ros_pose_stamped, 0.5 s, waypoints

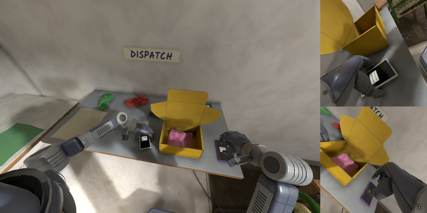R 422 -217 203, 20 5 -98, 95 22 21, 15, tips 15 26 124, 15 67 125, 7 44 74, -10 41 66, -22 39 59. L 509 191 17, 0 0 -100, -35 94 0, 81, tips 15 1 125, 21 -95 125, 4 -95 125, -12 -96 122, -28 -97 106. Base. Head 10 42. Camera 115 15 684, 73 13 -67, 17 -98 0
right_pose: {position: {x: 0.4224, y: -0.2169, z: 0.2029}, orientation: {x: 0.621, y: 0.777, z: 0.082, w: 0.064}}
right_gripper: {position: 0.0145}
right_thumb: {thumb_x: 0.0150, thumb_y: 0.0259, thumb_z: 0.1242}
right_index: {index_x: 0.0152, index_y: 0.0672, index_z: 0.1252}
right_middle: {middle_x: 0.0066, middle_y: 0.0436, middle_z: 0.0742}
right_ring: {ring_x: -0.0101, ring_y: 0.0406, ring_z: 0.0659}
right_little: {little_x: -0.0216, little_y: 0.0392, little_z: 0.0593}
left_pose: {position: {x: 0.5094, y: 0.1909, z: 0.0170}, orientation: {x: 0.180, y: -0.984, z: -0.001, w: 0.000}}
left_gripper: {position: 0.0815}
left_thumb: {thumb_x: 0.0152, thumb_y: 0.0015, thumb_z: 0.1245}
left_index: {index_x: 0.0207, index_y: -0.0948, index_z: 0.1254}
left_middle: {middle_x: 0.0043, middle_y: -0.0951, middle_z: 0.1254}
left_ring: {ring_x: -0.0122, ring_y: -0.0963, ring_z: 0.1216}
left_little: {little_x: -0.0281, little_y: -0.0965, little_z: 0.1064}
base: {forward: 0.0000, left: 0.0000, turn_left: 0.000}
head: {pan: 0.175, tilt: 0.735}

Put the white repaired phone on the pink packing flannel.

right_pose: {position: {x: 0.4223, y: -0.2168, z: 0.2030}, orientation: {x: 0.621, y: 0.777, z: 0.082, w: 0.064}}
right_gripper: {position: 0.0141}
right_thumb: {thumb_x: 0.0151, thumb_y: 0.0260, thumb_z: 0.1242}
right_index: {index_x: 0.0150, index_y: 0.0670, index_z: 0.1252}
right_middle: {middle_x: 0.0057, middle_y: 0.0432, middle_z: 0.0739}
right_ring: {ring_x: -0.0101, ring_y: 0.0406, ring_z: 0.0657}
right_little: {little_x: -0.0209, little_y: 0.0394, little_z: 0.0588}
left_pose: {position: {x: 0.5095, y: 0.1914, z: 0.0157}, orientation: {x: 0.180, y: -0.984, z: -0.001, w: -0.001}}
left_gripper: {position: 0.0712}
left_thumb: {thumb_x: 0.0152, thumb_y: -0.0043, thumb_z: 0.1243}
left_index: {index_x: 0.0207, index_y: -0.0901, index_z: 0.1253}
left_middle: {middle_x: 0.0043, middle_y: -0.0902, middle_z: 0.1254}
left_ring: {ring_x: -0.0122, ring_y: -0.0913, ring_z: 0.1216}
left_little: {little_x: -0.0280, little_y: -0.0925, little_z: 0.1084}
base: {forward: 0.0000, left: 0.0001, turn_left: 0.000}
